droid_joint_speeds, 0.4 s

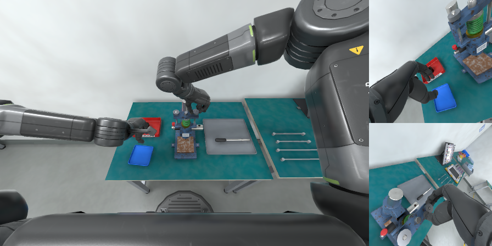R joints 117 4 -118 96 98 -96 152, 432 -48 1060, 0 0 -100, 36 -93 0, 18, tips 15 28 124, 24 59 125, 7 62 125, -10 43 56, -22 42 51. L joints 102 54 -122 140 38 -73 99, 359 186 971, 0 0 -100, -100 0 0, 32, tips 15 -23 124, 24 -70 125, 7 -70 125, -10 -40 66, -21 -39 59. Torso joints 359. Base. Head 0 52. Camera 71 2 1444, 61 0 -79, 0 -100 0

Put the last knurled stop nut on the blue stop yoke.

[-0.02, -0.08, -0.04, -0.21, 0.25, -0.10, 0.28, 0.97, 0.000, 0.000, 0.000, 0.000, 0.000, 0.000, -0.003, 0.004, 0.001, 0.000, 0.000, 0.000, 0.000, 0.000, 0.000, 0.01, 0.01, 0.00, 0.01, 0.00, 0.00, 0.00, 0.67, 0.000, 0.000, 0.000, 0.000, 0.000, 0.000, 0.000, 0.000, 0.000, 0.000, 0.000, 0.000, 0.000, 0.000, 0.000, -0.002, 0.000, 0.000, 0.000, 0.00, 0.00]
